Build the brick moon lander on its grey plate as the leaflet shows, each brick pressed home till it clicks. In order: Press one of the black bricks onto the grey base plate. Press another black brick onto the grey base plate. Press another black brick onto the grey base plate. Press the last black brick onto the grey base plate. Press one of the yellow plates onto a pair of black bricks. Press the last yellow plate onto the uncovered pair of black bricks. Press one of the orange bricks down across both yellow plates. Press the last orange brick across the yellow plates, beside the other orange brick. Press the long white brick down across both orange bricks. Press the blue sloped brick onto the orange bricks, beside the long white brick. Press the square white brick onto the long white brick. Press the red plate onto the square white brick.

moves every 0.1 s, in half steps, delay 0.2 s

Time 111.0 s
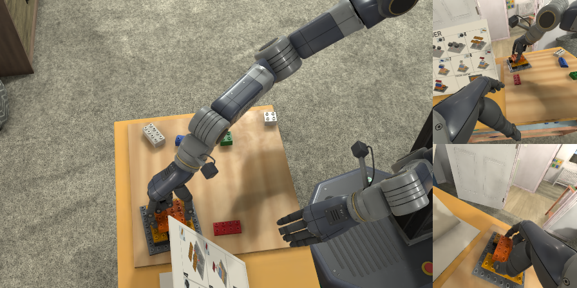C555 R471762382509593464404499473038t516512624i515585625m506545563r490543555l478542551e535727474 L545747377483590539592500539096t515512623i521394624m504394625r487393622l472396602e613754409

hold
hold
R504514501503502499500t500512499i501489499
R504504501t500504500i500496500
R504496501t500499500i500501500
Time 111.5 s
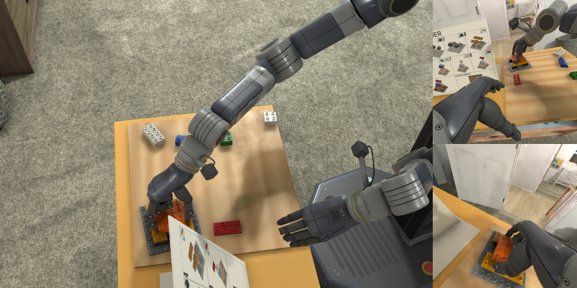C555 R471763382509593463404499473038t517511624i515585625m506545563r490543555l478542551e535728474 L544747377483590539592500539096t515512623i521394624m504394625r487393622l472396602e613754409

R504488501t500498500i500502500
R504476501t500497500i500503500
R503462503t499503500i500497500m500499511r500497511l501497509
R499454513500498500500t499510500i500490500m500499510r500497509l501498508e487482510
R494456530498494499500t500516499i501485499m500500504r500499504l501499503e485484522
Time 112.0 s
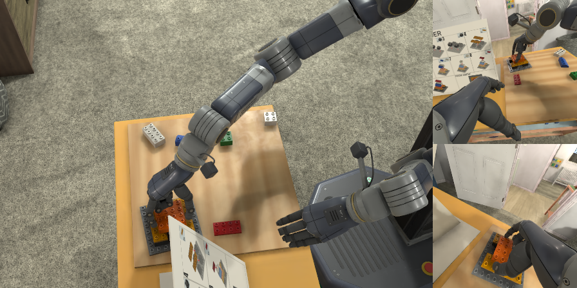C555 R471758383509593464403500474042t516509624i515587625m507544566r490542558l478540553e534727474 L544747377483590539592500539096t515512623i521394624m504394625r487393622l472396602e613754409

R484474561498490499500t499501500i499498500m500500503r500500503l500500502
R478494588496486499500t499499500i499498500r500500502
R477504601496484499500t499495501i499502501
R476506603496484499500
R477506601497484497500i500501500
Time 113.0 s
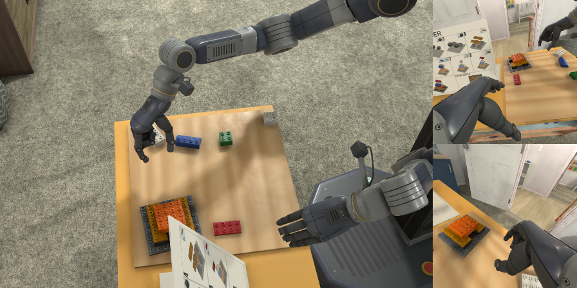C555 R460755429521590463413500451031t515515625i515578625m507543574r490540566l479539559e536729500 L544747377483590539592500539096t515512623i521394624m504394625r487393622l472396602e613753409

R479516586496486499500
R483526569498488499500
R493532540
R499532514
R502520501
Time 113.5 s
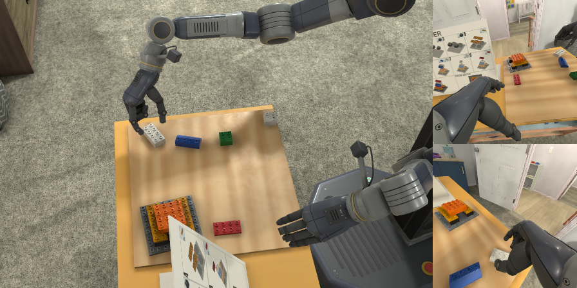C555 R455761450527589463419500441031t515515625i515578625m507543574r490540566l479539559e535726504 L544747377483591539592500539096t515512623i521394624m504394625r487393622l472396602e613753409

R503504499
hold
hold
R503498499500498500500
hold
R503502499
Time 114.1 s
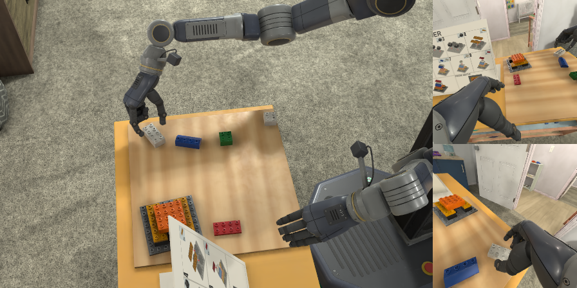C555 R455764450527589463420500441031t515515625i515578625m507543574r490540566l479539559e535726504 L544747377483590539592500539096t515512623i521394624m504394625r487393622l472396602e613753409

R501512496
R501520496
R503522499
R503518499t500502500i500499500
R503512499t501507499i501494499m500500499r500500499
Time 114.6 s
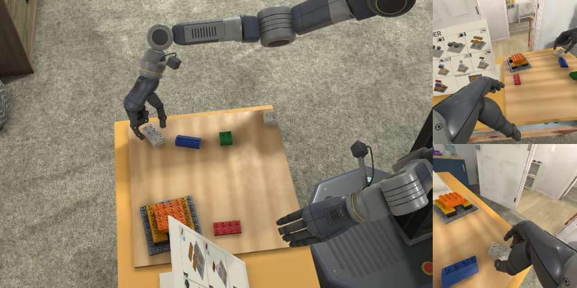C555 R454768450527589463420500440031t515515625i515578625m507543574r490540566l479539559e536727503 L544747377483590539592500539096t515512623i521394624m504394625r487393622l472396602e613753409

R503506499t500504500i500497500m499500500r500500501
R503502499t500504500i500497500r500500501
Rt501508499i501492499m500500498r500500498l500500498
Rt500502500i500498500m501500500r499500500l501500500
Rt500506499i500494499m500500499r500500499l501500499
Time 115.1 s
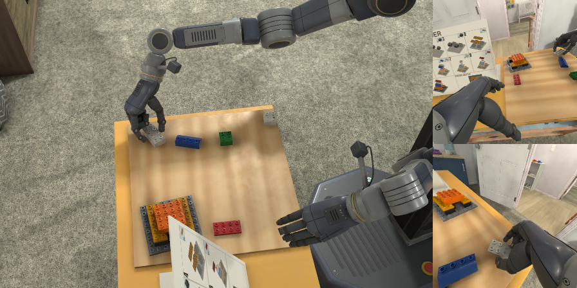C555 R454770450527589463420500440021t515522624i515572625m506543573r490540566l478539559e536727502 L544747377483590539592500539096t515512623i521394624m504394625r487393622l472396602e613753409

Rt499502501i499498501m500500501r500500501l500500501
Rt500503501l500500501
Rt500502500i500498500
Rt501508498i502492498m500501498r500500498l500500498
Rt501513496i502487496m500500497r500500497l501500497
R503490499m500500497r500500497
R503472497t501515496i501486496m500500497r500500497l501501497
R506458481500502500500m500500497r500500497e497492507
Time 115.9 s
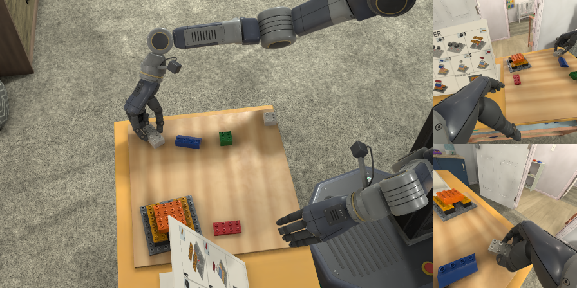C555 R454769450527589463420500440014t515527624i516568625m506543571r490540563l479539557e536727502 L544747377483590539592500539096t515512623i521394624m504394625r487393622l472396602e613753409

R510452452500508500500m500500497r500500497l500500498
R517456425500512500500i502486497m500500497r500500497l500500498
R521466405500514500500
R521472394500516500500m500500497r500501497l500501498
R521474392500518500500
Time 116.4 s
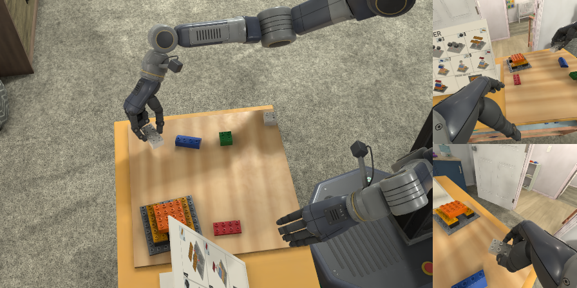C555 R457759437525589462416500446014t515527624i515568625m506543566r490540559l479540553e536728501 L544747377483591539592500539096t515512623i521394624m504394625r487393622l472396602e613753409

R523474395500518500500e489494463
R523472395500518500500m500501499r499501499l500501499
R521472394499518502500
R523474395499518502500
R520480400500518500500m500501499r500502499
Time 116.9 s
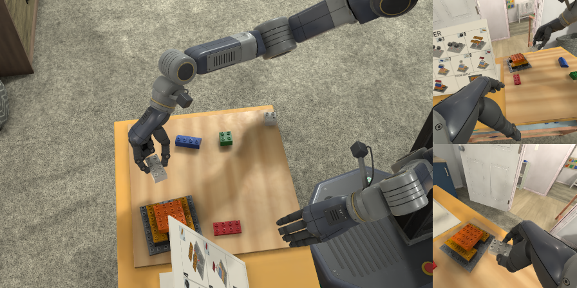C555 R462752405517589458407500462015t515527624i515568625m506544563r490542556l478541551e533727489 L544747377483591539592500539096t515512623i521394624m504394625r487393622l472396602e613754409

R518494410500516500500
R514512437498512499500e497488458
R507526471
R502526494
R502514501
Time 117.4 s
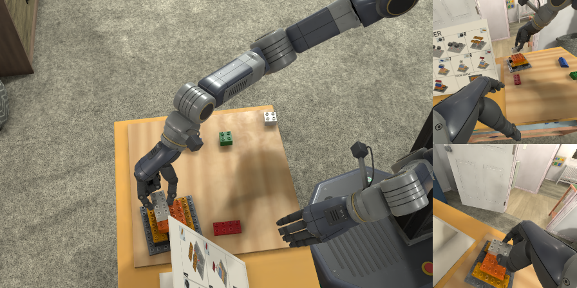C555 R466751385512589456404500473015t515527624i515568625m506545563r490543556l478542551e532724476 L544747377483590539592500539096t515512623i521394624m504394625r487393622l472396602e613753409

hold
hold
R505500504501502503500
R507502505
R505504504499502502500
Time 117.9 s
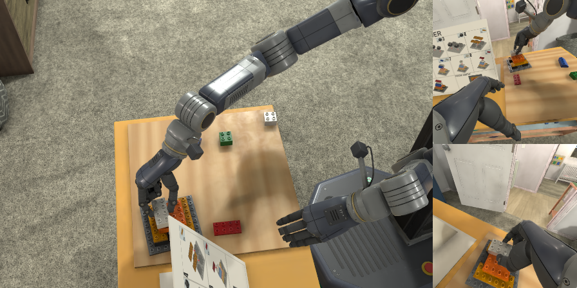C555 R466754385512589456404500474015t515527624i515568625m506545563r490543556l478542551e532725476 L544747377483590539592500539096t515512623i521394624m504394625r487393622l472396602e613753409

R501506503
R502506501
R503506499
R502512501
R502518501
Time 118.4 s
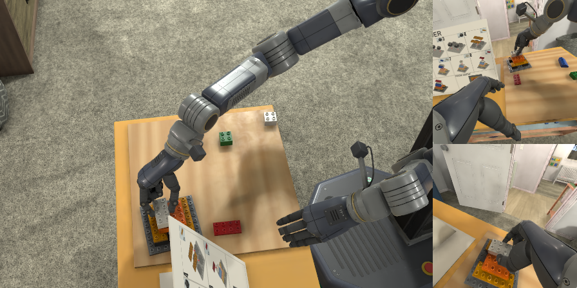C555 R466756385510589456403499475015t515527624i515568625m506545563r490543556l478542551e533726477 L544747377483590539592500539096t515512623i521394624m504394625r487393622l472396602e613753409

R502526501
R502534501
R502534501
hold
hold
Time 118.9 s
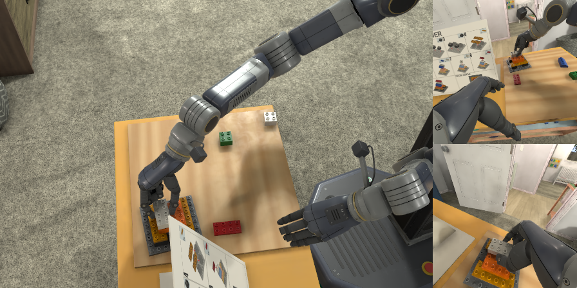C555 R466758385509589455403497475015t517527624i516568625m506545563r490543556l478542551e534727477 L545747377483590539592500539096t515512623i521394624m504394625r487393622l472396602e613753409

R504528501t500522493i503479493m500500501r500500501
R504532501t501529489i504472489
R504538501t501530489
R504544500i504472489r500500499
R504544501m500500499
hold
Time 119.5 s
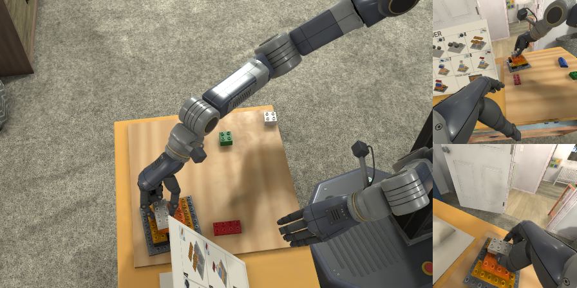C555 R466758385509588454403497474014t518527624i515567625m506545563r490543557l478542551e534727477 L545747377483590539592500539096t515512623i521394624m504394625r487393622l472396602e613753409

hold
R504520500t500522493i503478493
R504500500t500508498i501492498
R504494500t500499500i500501500
R504488501t501498500i500502500
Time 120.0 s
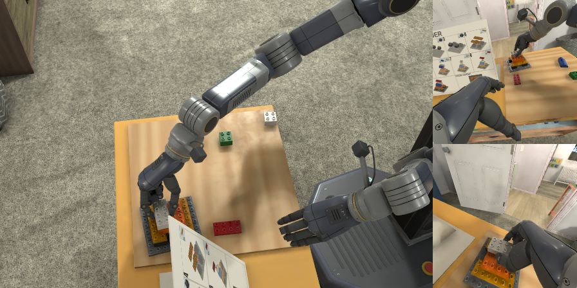C555 R466758385510589455403498474014t518527624i516568625m506545562r490543556l478542551e534727476 L544747377483590539592500539096t515512623i521394624m504394625r487393622l472396602e613754409

R506472502t501498500i500503500
R504458500500500500500t498505499i500496499m500498512r500497510l501498509
R499468497503500493500t499519495i502482495m500498509r500497508l501498507
R495486496504500484500t501531489i504471489m500500504r500499503l500499503
R496496499503500488500t498496502i499504502m500501503r500500503l500500502
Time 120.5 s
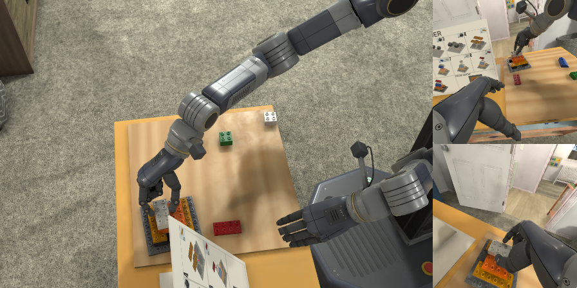C555 R466752385511589456403500475013t517528623i516568624m507543569r490541561l479540556e532724476 L544747377483590539592500539096t515512623i521394624m504394625r487393622l472396602e613753409

Rt498491504i498508504
Rt500504499i500495499m500500501r500500501l501500500
Rt499499501i499500501m500500501r500500501l500500501
Rt499500502
Ri499504503
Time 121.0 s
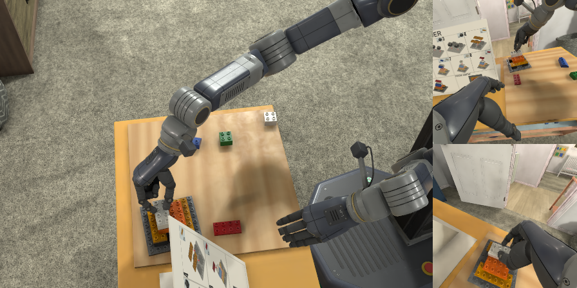C555 R466751385517589458403507475000t516539622i517555622m507544573r490540565l479539558e531721474 L544747377483590539592500539096t515512623i521394624m504394625r487393622l472396602e613753409

R503498499t500502501i500499501
Rt500505500i500496500
R502498501t500505500i500495500
Rt500505500i501495500
Ri501495500
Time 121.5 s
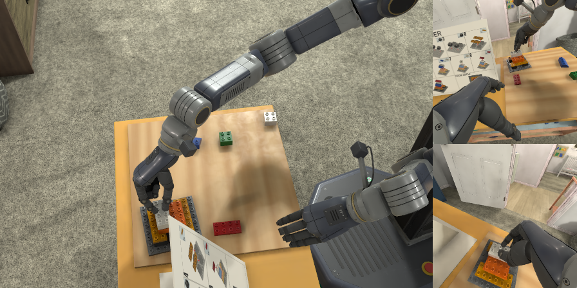C555 R466751385517589458403507475000t515539624i516558625m507544574r490540566l478539560e531721474 L544747377483590539592500539096t515512623i521394624m504394625r487393622l472396602e613753409

R502500501t500502499i501495499
R502506501t501512496i502488496m500500499r500500498l501500499e497496503
R502512501t501516494i502485494m500500497r500500497l501500497
R502518501t500506498i500495498r500500497
R504528501t501504499i501497499m500500497r500500497l500500497
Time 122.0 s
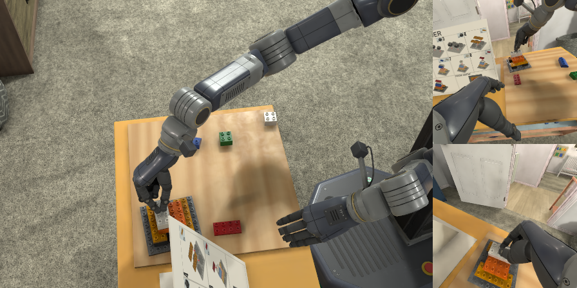C555 R465752385517589458403506475000t515543624i517552625m507544573r490540564l479539558e531721474 L544747377483590539592500539096t515512623i521394624m504394625r487393622l472396602e613754409

R504538501i501498499m500500497r500500497
R504548501t502517493i503486494m500500497r500501498l500501498
R506546500504500501500t502529485i505474485m500500497r500501498
R512544498503498508500t502536480i505468480m500500497r500501498l500501498
R513542499501498513500t502536480m500500497r500501497l500501498
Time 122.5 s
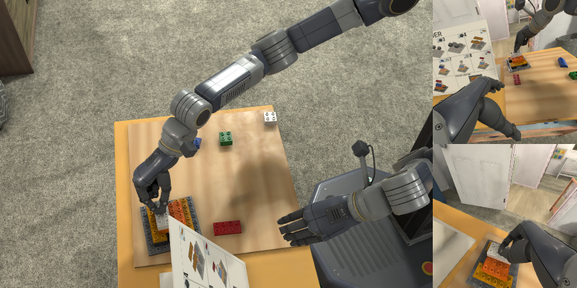C555 R464754385515588455403504475000t519542625i519551625m507544568r490541561l479540555e532723475 L545747378483590539592500539096t515512623i521394624m504394625r487393622l472396602e613753409

R513544501501500513500i506469481m500500497l500501498
R511542500503500508500m500501498r499501498l500501498
Rm500501498
Rr500501499
Rr500501499l500500499
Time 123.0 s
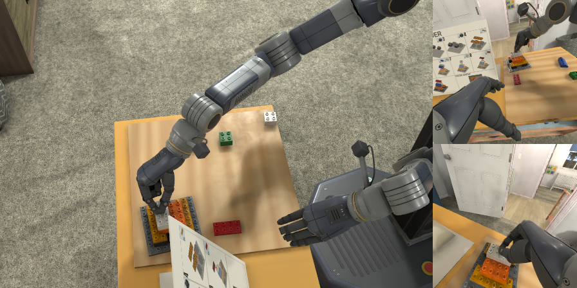C555 R465754385504588453404490475000t517543624i517551625m507545564r490542557l478542552e534728478 L545747378483590539592500539096t515512623i521394624m504394625r487393622l472396602e613753409

R507538499t503534481i506469481
R507518499t502524488i504478488m500500502r500500502l501499501
R507494499t500505497i501496497m500499507r500497504l501498506
R507478499t498490500i498509500r500498508l500498505
R507464503500500500500t499493501i499505501m500499508l500499506
R512468529497504501500t499487501i498512501m500500502r500500504
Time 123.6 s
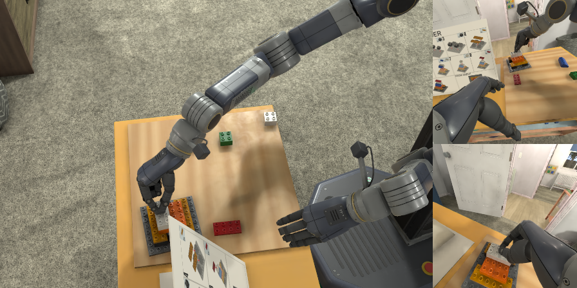C555 R465753385506589455404493475000t516542624i517553624m507544568r490541560l479540555e533727477 L544748377484590539592500539096t515512623i521394624m504394625r487393622l472396602e613754409

R517486554496510499500t500482501i499517501m500500502r500500502l501499502e511520543
R521502577495514496500t500476500i499523500m499500502r500500502l501500501e524534559
R524508591495516496500t500474500i500526500r500500501
R526512597494516498500t500479500i500520500
R528512597494516498500
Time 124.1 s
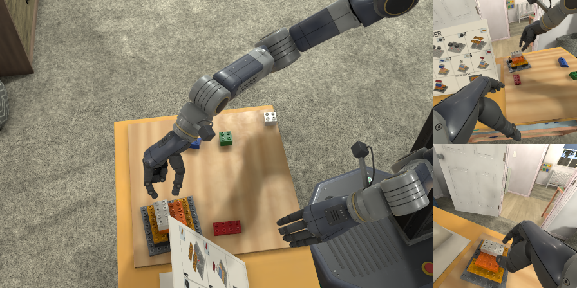C555 R469749398503588452402494483030t515516625i515578626m506543573r490540566l479539559e539734490 L544747377483590539592500539096t515512623i521394624m504394625r487393622l472396602e613753409

R529512600495516496500
R527512599495518496500e564542545
R527514599495518496500
R527514599495516496500
R527512599495516496500
